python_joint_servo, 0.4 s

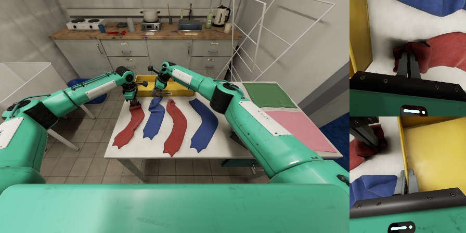R joints 77 -5 -83 36 -74 64 -60, 751 150 900, -2 57 -82, 100 3 0, 5. L joints 72 40 -79 83 77 -88 -47, 666 255 879, 0 0 -100, -100 0 0, 4. Torso joints 641. Base. Head 0 52. Camera 133 2 1425, 62 0 -79, 0 -100 0
right.servo_j([1.350, -0.086, -1.455, 0.628, -1.293, 1.110, -1.040])
right.gripper.move(0.005)
left.servo_j([1.263, 0.692, -1.378, 1.456, 1.339, -1.534, -0.822])
left.gripper.move(0.004)
torso.move(0.641)
base.move(0.000, 0.000, 0.000)
head.move(-0.001, 0.901)

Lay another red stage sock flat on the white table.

right.servo_j([1.351, -0.084, -1.456, 0.631, -1.295, 1.107, -1.041])
right.gripper.move(0.000)
left.servo_j([1.266, 0.682, -1.376, 1.436, 1.339, -1.535, -0.832])
left.gripper.move(0.000)
head.move(0.000, 0.901)
